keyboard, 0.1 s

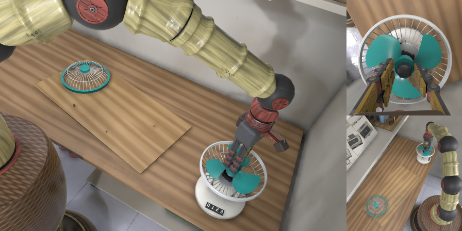R 272 653 457, -2 100 0, 77 1 64, 41. Camera 866, 9 72 69, 99 -12 0

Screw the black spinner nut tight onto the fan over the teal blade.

> r1 q10 x21
